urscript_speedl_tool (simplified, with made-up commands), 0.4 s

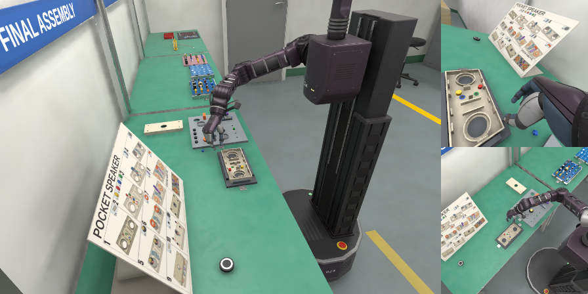R -39 570 854, 20 95 -23, -71 -3 -71, 14, tips 12 21 104, 13 58 105, 6 37 62, -8 34 55, -18 33 50. Base. Camera 624, -3 56 83, 100 5 0

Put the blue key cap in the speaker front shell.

speedl(in_tool([-0.165, 0.012, -0.024, 0.08, -0.55, -0.26]), a=5)
rq_move(214)
set_thumb([0.000, 0.000, 0.000])
set_index([0.000, 0.000, 0.000])
set_middle([0.000, 0.000, 0.000])
set_ring([0.000, 0.000, 0.000])
set_little([0.000, 0.000, 0.000])
set_base([0.000, 0.000, 0.000])
